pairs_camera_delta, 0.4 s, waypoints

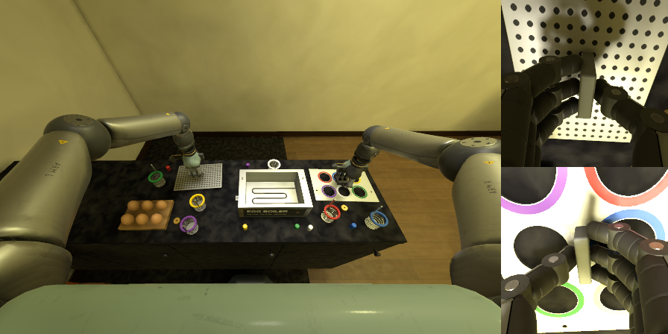R 466 76 843, 1 62 78, 3 -78 62, 6, tips 0 -13 144, 23 10 146, 0 10 146, -23 10 146. L -266 26 846, 0 62 78, -8 -78 62, 6, tips 0 14 144, 23 -10 146, 0 -10 146, -23 -9 147. Base. Head 0 52. Camera 1613, 0 -62 -79

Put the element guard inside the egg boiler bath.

R: position x=+1 y=-1 z=-1 rotation rx=-0.1 ry=+0.0 rz=+0.0 grip=-6 thumb thumb_x=+0 thumb_y=+32 thumb_z=-20 index index_x=+0 index_y=-18 index_z=-9 middle middle_x=+0 middle_y=-18 middle_z=-9 ring ring_x=+0 ring_y=-18 ring_z=-9 | L: position x=+0 y=-8 z=-9 rotation rx=+0.1 ry=+0.0 rz=+0.0 grip=-6 thumb thumb_x=+0 thumb_y=-22 thumb_z=-12 index index_x=+0 index_y=+12 index_z=-5 middle middle_x=+0 middle_y=+12 middle_z=-5 ring ring_x=+0 ring_y=+14 ring_z=-6 | base forward=+0 left=+0 turn_left=+0.0 | head pan=-0.1 tilt=+0.0
